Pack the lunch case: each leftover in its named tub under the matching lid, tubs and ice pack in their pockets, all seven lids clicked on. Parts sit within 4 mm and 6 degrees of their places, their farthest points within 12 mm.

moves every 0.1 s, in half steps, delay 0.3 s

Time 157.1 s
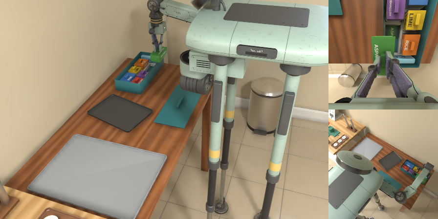C537 R481706667500600500407500537011e558662626

R495570497
R499574498
R500560500
R500538500499500498500
R501516502
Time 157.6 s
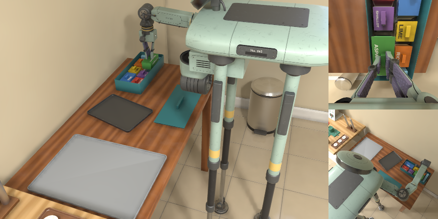C537 R471718663500600500407500537011e554668629

R500504500
hold
hold
R500500500500500500514
hold
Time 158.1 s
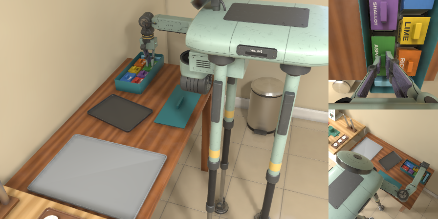C537 R471725663500600499407501537011e554671629

hold
hold
hold
R500502500
hold
hold
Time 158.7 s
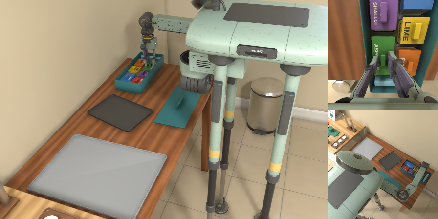C537 R471725663500600499407500537025e554671629

R500490500
R500478500
R500460500
R500452500
R500456500
R500470500
R500486500
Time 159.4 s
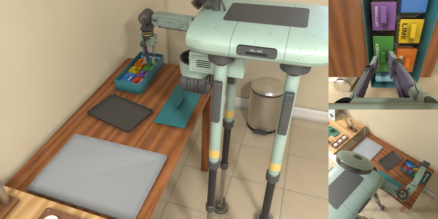C537 R471718663500600499407500537025e554667629

hold
hold
B499500500
R500500500 B493498500
B482494500
B468488500
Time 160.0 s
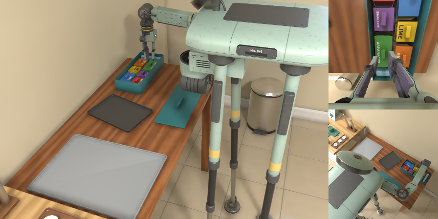C537 R471714663500600499407501537025e554665628

B456484500
B447481499
B443479499
B440478500
B442479500
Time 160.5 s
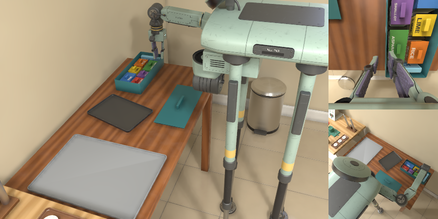C537 R490714663500600499407501537025e572665628

B446480500
B456484499
B465487500
B477492500
hold
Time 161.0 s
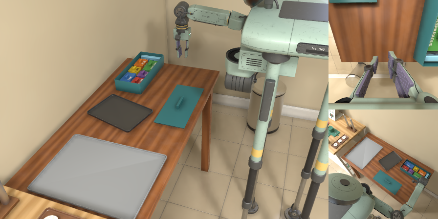C537 R521714662500600499407500537025e603665627

hold
hold
hold
hold
hold
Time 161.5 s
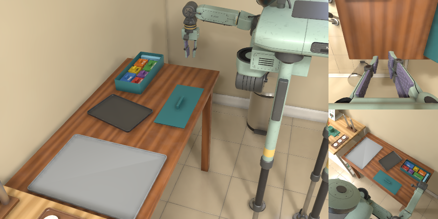C537 R527714662500600499407501537025e609665627

hold
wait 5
R498500501
hold
hold
hold
